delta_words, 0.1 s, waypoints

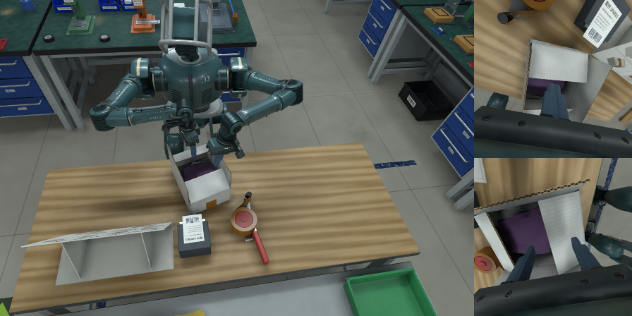R -144 982 806, 4 100 -9, -45 10 89, 64. L -31 933 705, -25 97 -8, -86 -26 -43, 0. Base. Camera 1167, 4 79 61, 100 -5 0

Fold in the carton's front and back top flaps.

R left 5 near 10 tipaway 2 tipright 1 open 40 L right 20 away 20 tipnear 4 tipleft 7 open 1 B500500500
